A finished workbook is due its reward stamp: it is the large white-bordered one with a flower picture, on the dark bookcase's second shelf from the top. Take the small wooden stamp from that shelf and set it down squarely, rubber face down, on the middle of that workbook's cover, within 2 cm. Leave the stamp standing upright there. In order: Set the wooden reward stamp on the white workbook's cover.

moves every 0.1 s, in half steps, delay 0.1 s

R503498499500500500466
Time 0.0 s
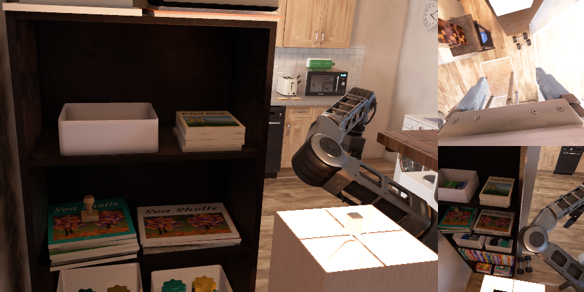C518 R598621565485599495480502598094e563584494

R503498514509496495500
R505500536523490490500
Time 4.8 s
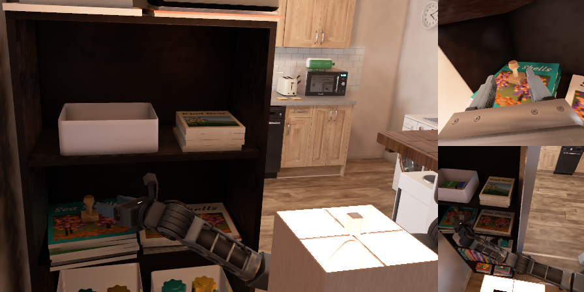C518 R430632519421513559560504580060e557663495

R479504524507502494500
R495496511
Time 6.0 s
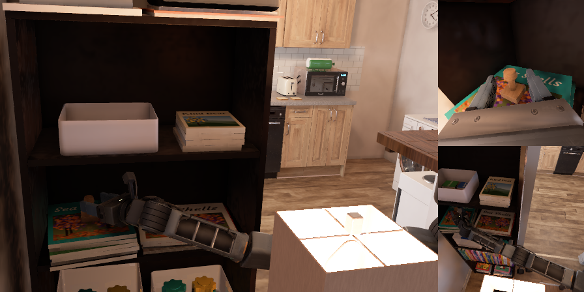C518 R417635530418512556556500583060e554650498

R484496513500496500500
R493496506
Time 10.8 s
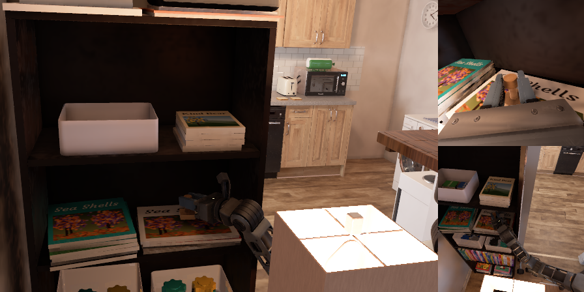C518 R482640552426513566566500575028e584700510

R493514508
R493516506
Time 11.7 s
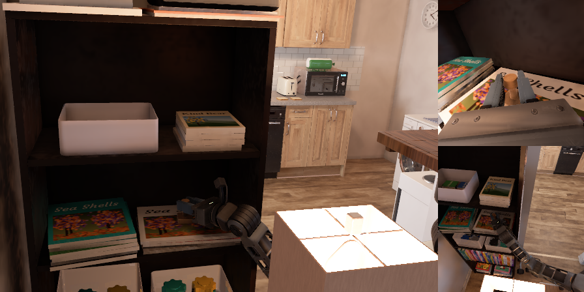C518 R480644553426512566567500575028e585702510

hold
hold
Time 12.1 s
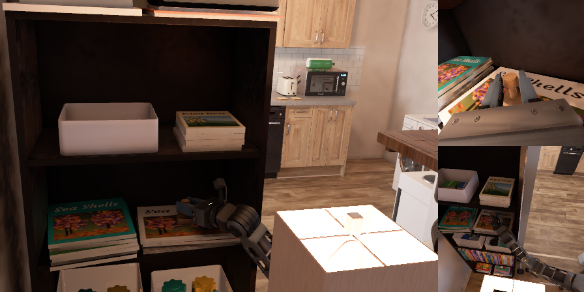C518 R480645553426513567567500574037e585702510

hold
hold
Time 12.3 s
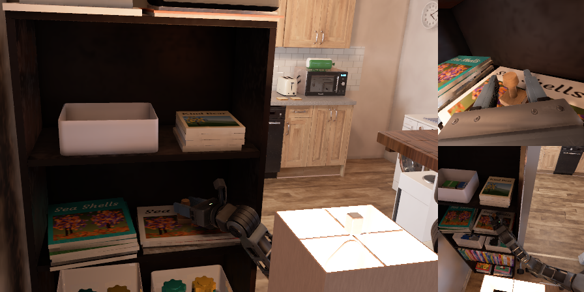C518 R480645553426513567567500574055e585702510

R509494495
R525490482
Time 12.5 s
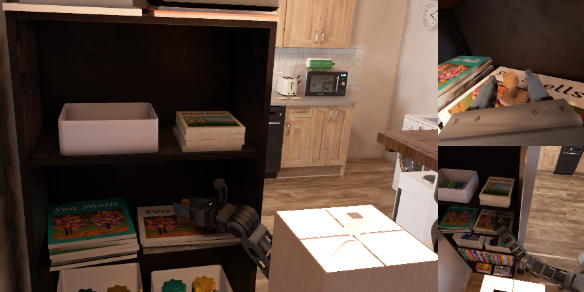C518 R480645553426513567567500574056e585702510

R537486463
R544482445
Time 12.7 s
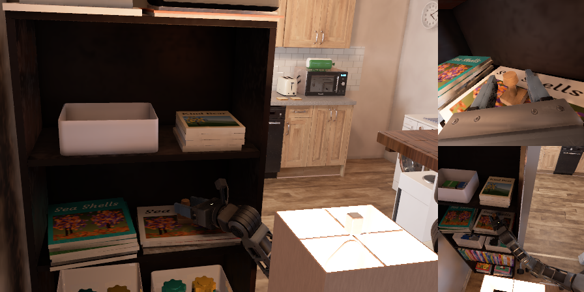C518 R482644551426513567567500574056e586703509

R544478434
R538478429
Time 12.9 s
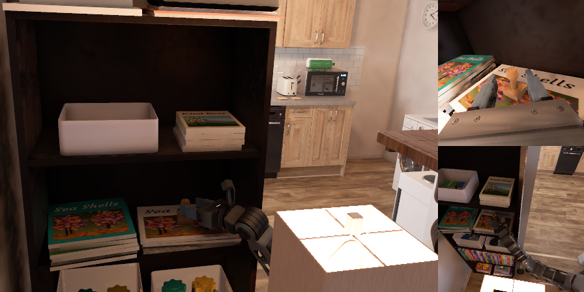C518 R486643546426513566567500574056e587704507

R530480432
R524484447499500502500
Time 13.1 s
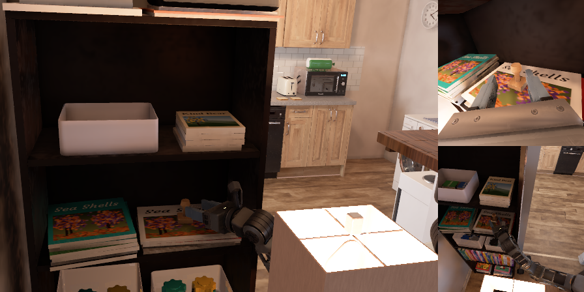C518 R490641538426513566567500574056e587705504

R517488464
hold
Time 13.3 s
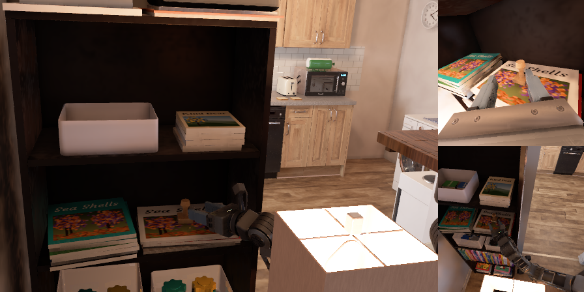C518 R493639532426512566567500574056e586705502

hold
R502496501
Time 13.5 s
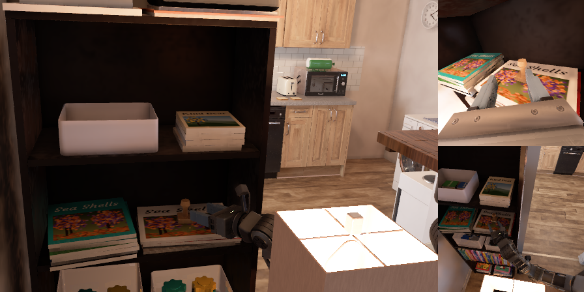C518 R493639530426512566567501574056e586705501

hold
hold
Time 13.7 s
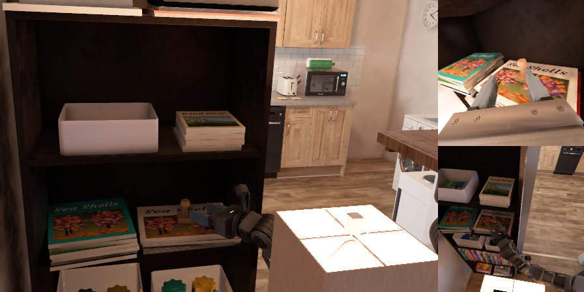C518 R493639530426512566567501574056e586705501

hold
hold
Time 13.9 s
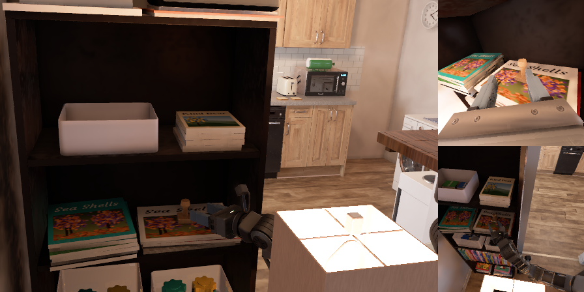C518 R493639530426512566567501574056e586705501

hold
hold
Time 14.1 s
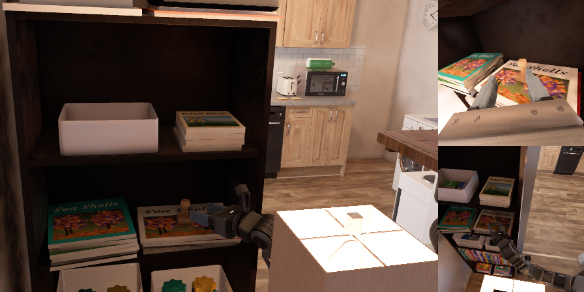C518 R493639530426512566567501574056e586705501

hold
hold
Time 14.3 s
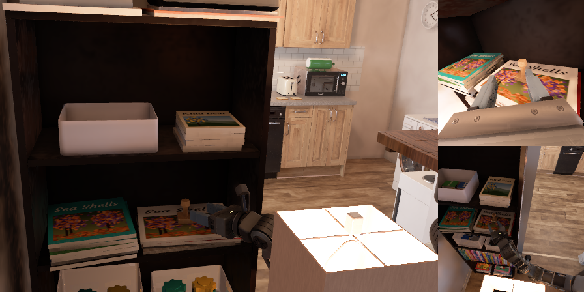C518 R493639530426512566567501574056e586705501

done
